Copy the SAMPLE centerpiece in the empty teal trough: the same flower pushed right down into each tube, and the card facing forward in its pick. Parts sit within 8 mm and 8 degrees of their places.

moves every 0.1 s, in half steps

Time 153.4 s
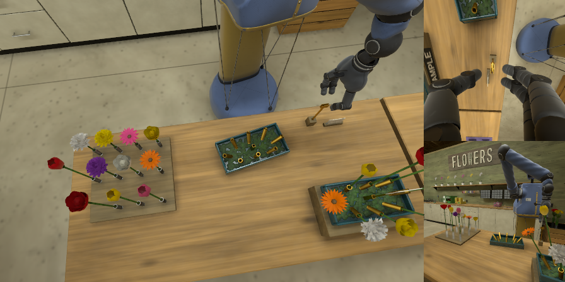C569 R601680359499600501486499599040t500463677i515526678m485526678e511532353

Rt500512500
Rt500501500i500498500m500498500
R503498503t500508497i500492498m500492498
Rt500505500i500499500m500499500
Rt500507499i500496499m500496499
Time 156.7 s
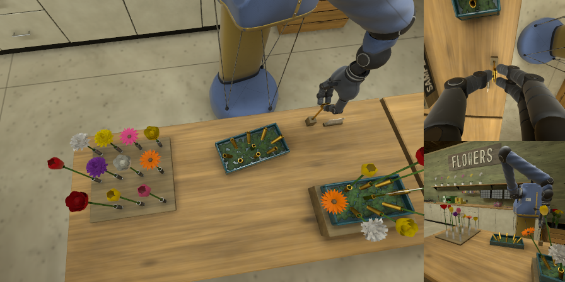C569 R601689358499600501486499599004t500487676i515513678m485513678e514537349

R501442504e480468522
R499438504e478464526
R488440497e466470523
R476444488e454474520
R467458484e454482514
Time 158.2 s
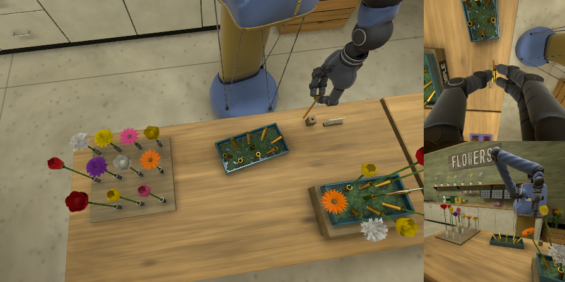C569 R582665352500600501485499599004t500487676i515513678m485513678e484528359

R406470474501488502500e392520512
R407472466501486502500e394538506
R410490456503484503500e400556497
R412506448503484503500e410564491
R414522445501486502500
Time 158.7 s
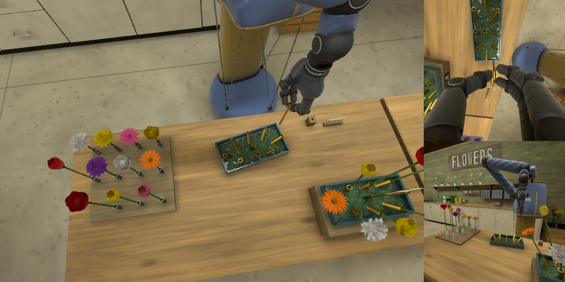C569 R556662341500600504471496596004t500487676i515513678m485513678e455540360

R416532445499488504500
R424536449499494504500
R432534455e454534505
R454524469e468522505
R479510485e485512501
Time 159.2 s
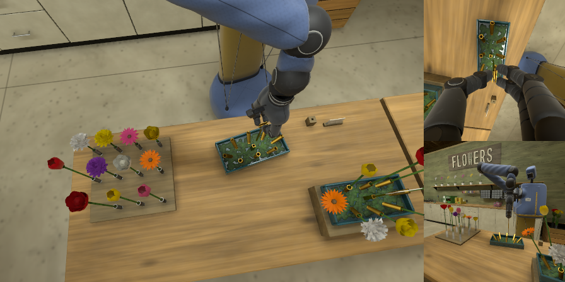C569 R536671328499600505466495594004t500487676i515513678m485513678e441549362

R495502497e497506497
R500500502e499504498
Re498504500
hold
hold
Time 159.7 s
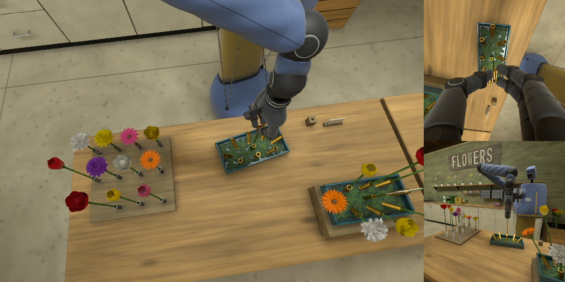C569 R535672327498600504467496594004t500487676i515513678m485513678e441550362

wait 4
R504496501
hold
hold
hold
R502502499
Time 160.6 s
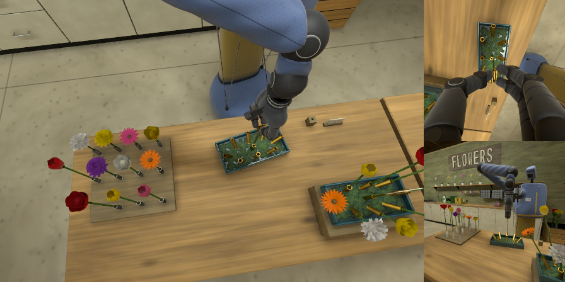C569 R535672327498600504466496594004t500487676i515513678m485513678e441549362

R505506495
R505506495
R503504497499500498500
R502506500
R501506504
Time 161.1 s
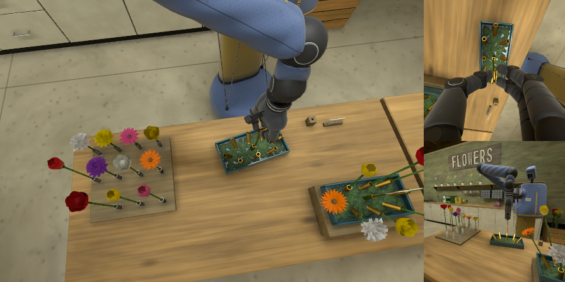C569 R536674325499600504466496594004t500487676i515513678m485513678e442551360

R501506502
R501506502
hold
hold
hold
R501492502
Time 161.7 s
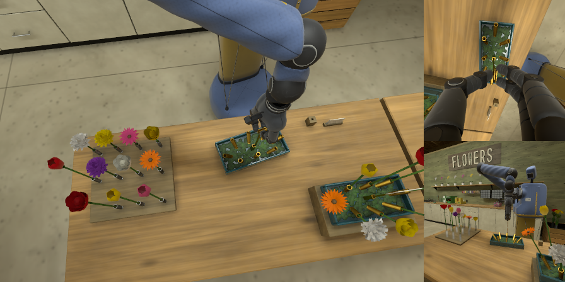C569 R536675325499600503466497594004t500487676i515513678m485513678e442552360

R501484504
R500482508
R500486510
R500490508
R501494506i500493497
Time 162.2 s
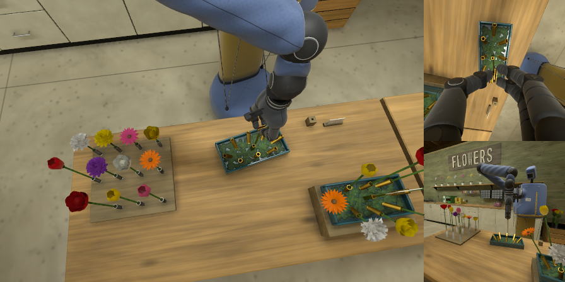C569 R536672327499600503466496594004t500487676i515513678m485513678e441551361

hold
hold
R502502500
R501504496501500502500e508498494
R501504496
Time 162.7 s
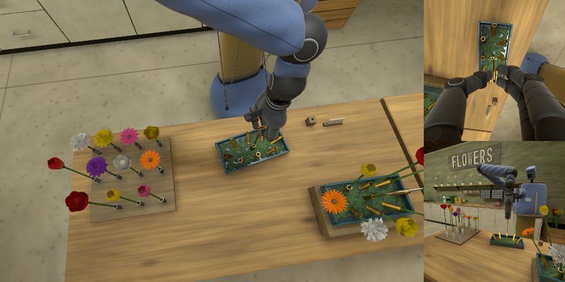C569 R536673326498600504466496594004t500487676i515513678m485513678e442550361

R502502499
R501504502
R501506504
R501508504
R501506502
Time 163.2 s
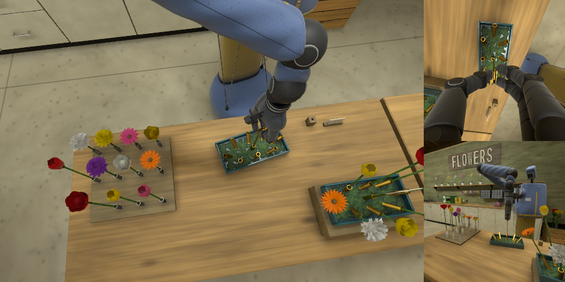C569 R536675326498600504466495594004t500487676i515513678m485513678e442551360

R501504502
hold
hold
hold
R501490504
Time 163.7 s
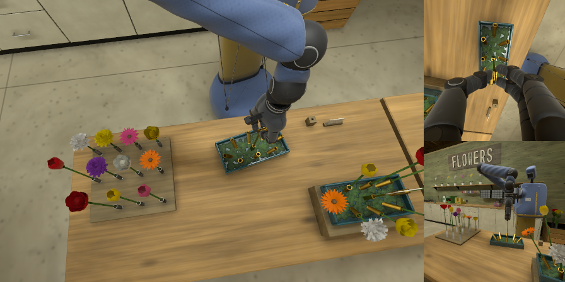C569 R536675326498600504466495594004t500487676i515512677m485513678e442551359

R501480506498500500500
R500480508t500506498i500495498m500495499
R498488510498502500500t500504498m500496499
R500494508
Rt500505498
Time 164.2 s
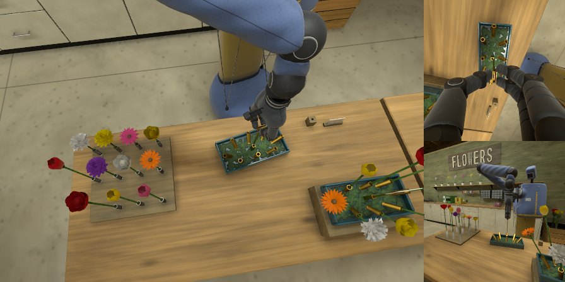C569 R535673327499600503467497594004t500486676i515513677m485513678e441550361

Ri500496499
hold
hold
R502500500500500502500
R502504499
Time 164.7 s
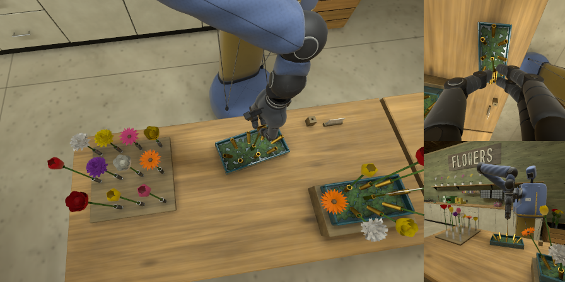C569 R535673327498600503467497594004t500486676i515513678m485513678e441550361

R505504497
R502502499500498500500
R502504500
R501508502
R501508502
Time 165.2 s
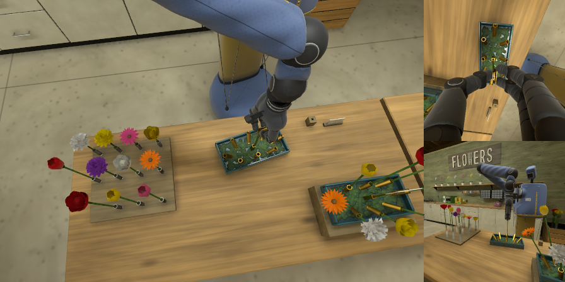C569 R536675326498600503466496594004t500486676i515513678m485513678e442551360

R501506502
hold
hold
hold
R501510502e503504497
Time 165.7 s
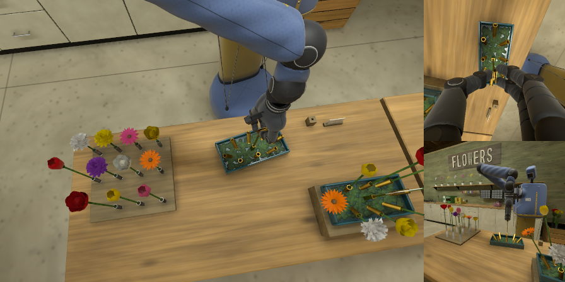C569 R536676326498600503466496594004t500486676i515513678m485513678e442552359

R501526502e504514491
R501532504e494538482
R501530504e486552480
R499532504e490544483
R501530504
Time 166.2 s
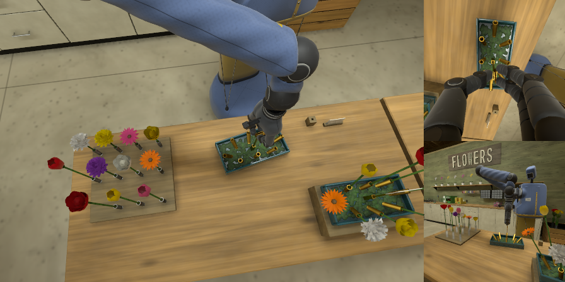C569 R535686326498600503466496594004t500486676i515513678m485513678e442560355

R503518505
R501508504t500504499i500496499m500497499
Rt500501500i500499500m500499500
Rt500499500i500501500m500501500
Rt500498500i500502500m500502500
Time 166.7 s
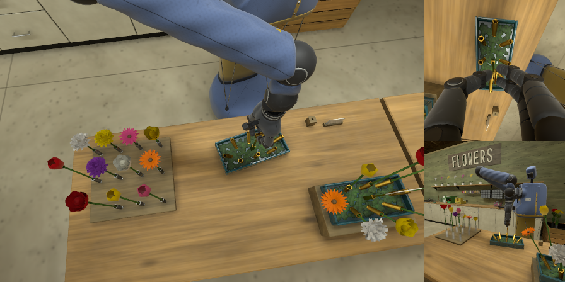C569 R536688326498600503466496594006t500485677i515514678m485514678e442561354

R501498502t500497500i500504500m500504500
Rt500496500i500505500m500505500
Rt500494500i500505500m500505500
Ri500504500m500504500
hold
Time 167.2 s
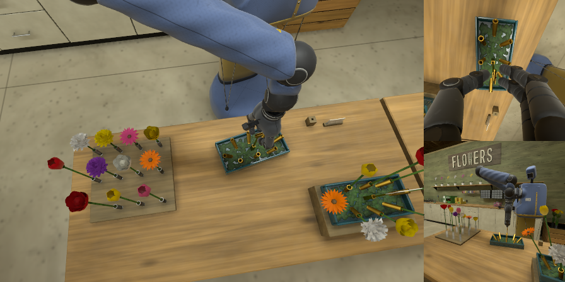C569 R536688326498600503466496594019t500478677i515520678m485520678e442561354

hold
hold
hold
R501496502
hold
R501488502
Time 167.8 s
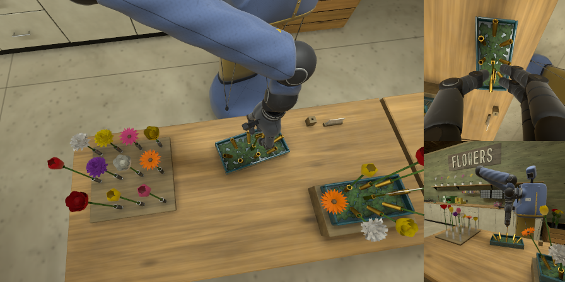C569 R536688326498600503466496594020t500478677i515520678m485521678e442561354

R501464502
R503448505
R511454507
R528468511500502502500
R557476518500504502500e546476486
